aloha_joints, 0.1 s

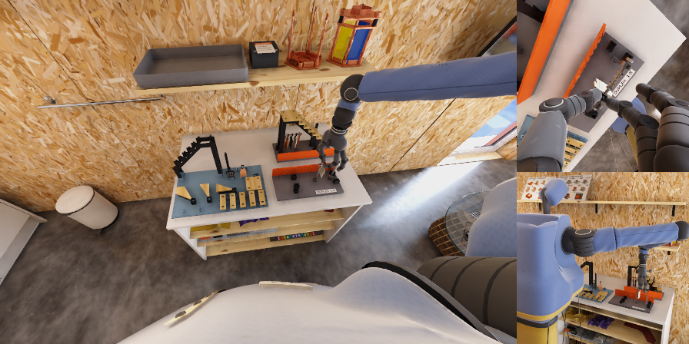R joints 105 58 -124 109 -69 2 -70, 668 -433 169, -5 0 -100, -88 -48 4, 32, tips 0 -13 174, 15 66 178, -15 16 176. Torso joints 791. Head -9 52. Camera 131 -19 840, 61 -9 -79, -15 -99 0
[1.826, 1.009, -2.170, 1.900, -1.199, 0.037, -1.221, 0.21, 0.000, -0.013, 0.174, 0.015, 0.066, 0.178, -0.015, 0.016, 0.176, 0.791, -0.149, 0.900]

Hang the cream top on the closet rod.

[1.817, 1.010, -2.166, 1.897, -1.193, 0.031, -1.191, 0.11, 0.000, -0.009, 0.173, 0.015, 0.066, 0.178, -0.015, 0.009, 0.174, 0.791, -0.148, 0.900]
